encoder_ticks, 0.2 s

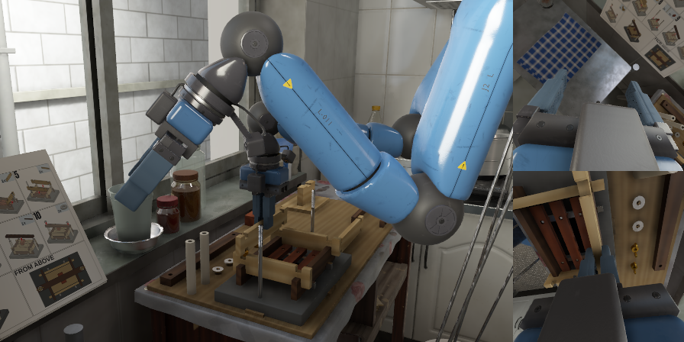R joints -30 21 82 0 -104 -57, 495 35 139, 0 0 -100, 100 -5 0, 11. L joints 31 8 131 -1 -99 0, 475 465 335, 55 34 -76, 53 -85 0, 94. Torso joints 800. Base. Camera 97 915 496, 41 -88 -24, -90 -43 1
1704,2291,2984,2052,870,1401,11,2401,2136,3538,2040,927,2050,94,800,0,0,2048

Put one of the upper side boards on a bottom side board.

1704,2288,2980,2052,878,1401,0,2401,2136,3538,2040,927,2049,94,800,0,0,2048
